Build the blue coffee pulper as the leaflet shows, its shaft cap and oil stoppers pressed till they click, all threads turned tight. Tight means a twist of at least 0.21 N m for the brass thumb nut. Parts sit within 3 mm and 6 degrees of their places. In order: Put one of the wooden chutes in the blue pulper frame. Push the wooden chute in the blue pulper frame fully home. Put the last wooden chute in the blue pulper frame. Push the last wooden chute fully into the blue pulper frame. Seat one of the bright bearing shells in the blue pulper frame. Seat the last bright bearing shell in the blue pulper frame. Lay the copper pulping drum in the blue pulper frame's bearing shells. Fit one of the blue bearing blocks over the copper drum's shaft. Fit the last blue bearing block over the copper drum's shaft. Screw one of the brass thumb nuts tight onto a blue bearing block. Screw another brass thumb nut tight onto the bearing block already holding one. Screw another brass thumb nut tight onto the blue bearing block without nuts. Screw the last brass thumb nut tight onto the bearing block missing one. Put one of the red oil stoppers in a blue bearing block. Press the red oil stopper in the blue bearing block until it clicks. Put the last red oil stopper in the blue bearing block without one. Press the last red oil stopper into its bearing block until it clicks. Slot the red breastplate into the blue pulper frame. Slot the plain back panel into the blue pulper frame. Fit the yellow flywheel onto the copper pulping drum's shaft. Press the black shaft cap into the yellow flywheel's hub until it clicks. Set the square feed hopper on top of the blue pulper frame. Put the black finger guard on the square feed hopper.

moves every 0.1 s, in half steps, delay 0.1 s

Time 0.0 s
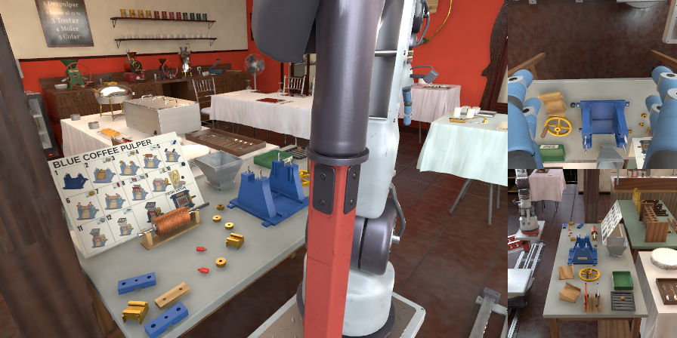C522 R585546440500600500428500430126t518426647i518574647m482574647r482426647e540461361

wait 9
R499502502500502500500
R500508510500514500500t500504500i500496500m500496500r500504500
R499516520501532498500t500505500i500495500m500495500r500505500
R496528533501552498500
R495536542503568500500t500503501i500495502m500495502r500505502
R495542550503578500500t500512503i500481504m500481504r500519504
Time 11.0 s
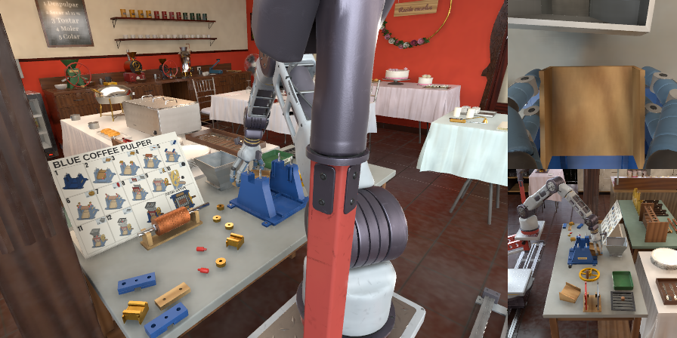C522 R489616523484597517571500571102t518441648i518559648m482559648r482440647e518501437

R506508492
R508508493
R508506493
R507506495
R508506493
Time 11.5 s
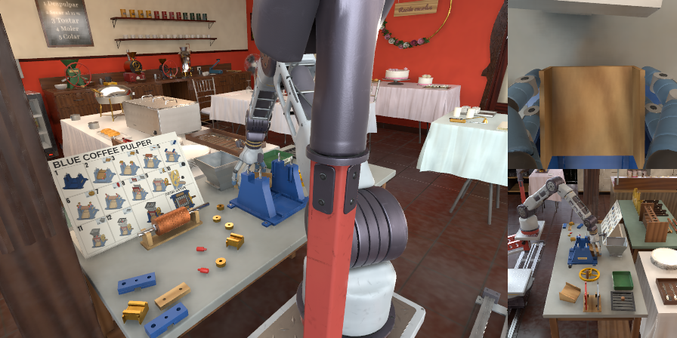C522 R491618521484597517570499571102t518441648i518559648m482559648r482440647e518501437

R508508493
R508508493
R506508492
R508506493499498502500
R505504497
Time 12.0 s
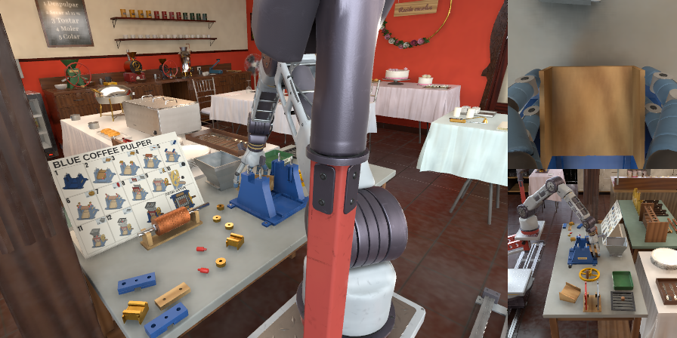C522 R492620520484597517570500571102t518441648i518559648m482559648r482440647e519500437

hold
R500504500
R500508500
R500512500
R501512498
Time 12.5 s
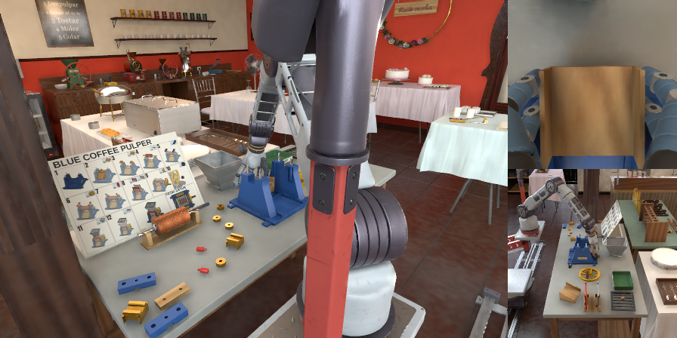C522 R493622520483597516570500572102t518441648i518559648m482559648r482440647e519501438

R501512498
R500510500
R500500500
hold
hold
hold
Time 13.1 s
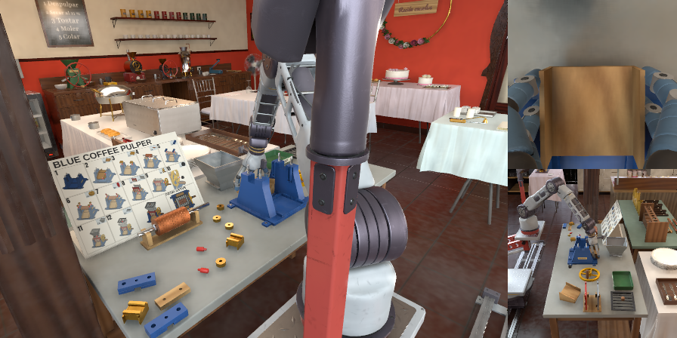C522 R493623520483597516570500572102t518441648i518559647m482559648r482440647e519502438

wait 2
Rt500515501i500476501m500477501r500525501
Rt500506500i500490501m500491501r500510501
Rt500499500i500501500m500501500r500499500
R500496500500502500500
R500478500i500501500m500501500r500499500
R500460500500500500500t500500501
R500450500t500498500i500502500m500502500r500498500
